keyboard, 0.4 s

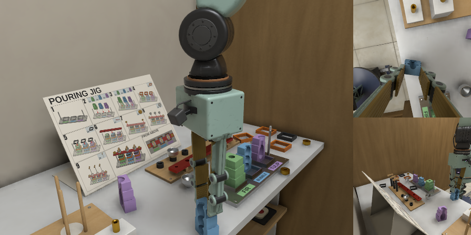R 55 361 513, 0 100 0, -46 0 89, 38. Camera 456, -1 32 95, 100 3 0

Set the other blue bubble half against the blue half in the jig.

> d24 r69 w28 e6 x9
